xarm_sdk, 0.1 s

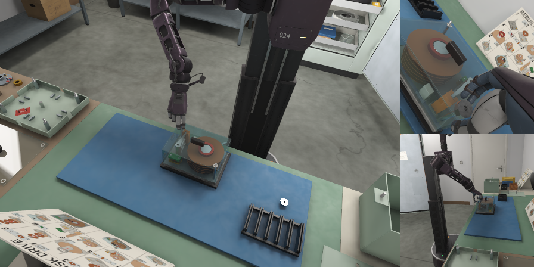R 350 -349 127, -1 1 -100, 100 8 -1, 33, tips 12 16 105, 20 62 105, 5 62 105, -8 34 55, -18 32 50. Base. Camera 995 -226 799, -67 -6 -74, -14 99 5
arm.set_servo_cartesian([349.5, -349.0, 127.2, -179.5, -0.5, 94.5])
arm.set_gripper_position(346)
arm.move_thumb(12.1, 16.4, 104.7)
arm.move_index(20.0, 62.0, 105.4)
arm.move_middle(5.1, 61.6, 105.0)
arm.move_ring(-8.1, 33.8, 55.0)
arm.move_little(-17.8, 32.5, 49.9)
base.move(0.0, 0.0, 0.0)

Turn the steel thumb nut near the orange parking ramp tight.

arm.set_servo_cartesian([349.7, -349.0, 127.1, -179.5, -0.5, 94.4])
arm.set_gripper_position(341)
arm.move_thumb(12.2, 16.5, 104.8)
arm.move_index(20.0, 61.0, 105.4)
arm.move_middle(5.1, 62.3, 105.0)
arm.move_ring(-8.1, 33.8, 55.2)
arm.move_little(-17.6, 32.5, 49.9)
